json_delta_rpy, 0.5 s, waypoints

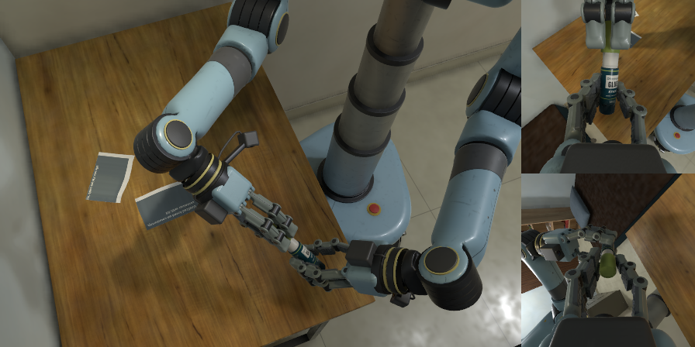R 543 -42 998, 5 79 -61, 0 -61 -79, 23. L 546 3 953, 6 -80 -60, -100 0 -10, 19. Camera 768 28 1670, -42 -19 -89, -41 91 0

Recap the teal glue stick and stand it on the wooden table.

{"right": {"position": {"x": -1.4, "y": 0.7, "z": 0.8}, "grip": 0.00}, "left": {"position": {"x": 0.0, "y": -0.1, "z": 0.0}, "grip": 0.00}}
